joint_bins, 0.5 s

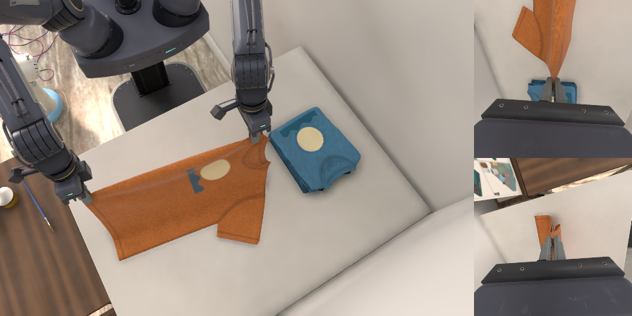R joints 13 35 12 71 -31 61 -79, 605 -323 1022, 24 -2 -97, -97 10 -24, 4. L joints -8 49 13 60 -34 67 -70, 649 114 1021, 24 -2 -97, -97 10 -24, 4. Torso joints 521. Base. Camera 972 -124 1880, -32 19 -93, 46 89 2

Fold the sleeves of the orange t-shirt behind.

132 126 126 147 125 105 133 0 131 125 125 150 123 104 137 0 128 128 128 128
